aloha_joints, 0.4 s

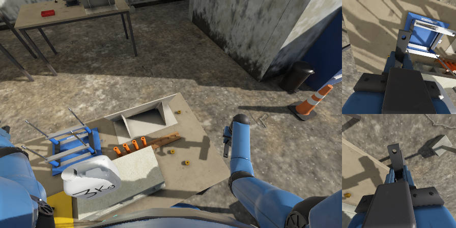R joints 16 17 71 0 -88 1, 519 -342 74, 0 0 -100, -29 -96 0, 23. L joints 58 52 55 0 -107 -32, 414 745 317, -1 0 -100, 44 -90 0, 23. Torso joints 739. Base. Head 0 54. Camera 105 5 935, 58 0 -81, 0 -100 0
[1.006, 0.907, 0.953, -0.004, -1.864, -0.556, 0.25, 0.286, 0.293, 1.240, 0.001, -1.533, 0.012, 0.24, 0.739, 0.000, 0.000, 0.000, 0.001, 0.948]

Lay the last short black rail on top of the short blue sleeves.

[1.008, 0.898, 0.979, -0.002, -1.877, -0.557, 0.00, 0.290, 0.290, 1.245, 0.002, -1.535, 0.008, 0.00, 0.739, 0.010, 0.023, -0.041, 0.001, 0.948]
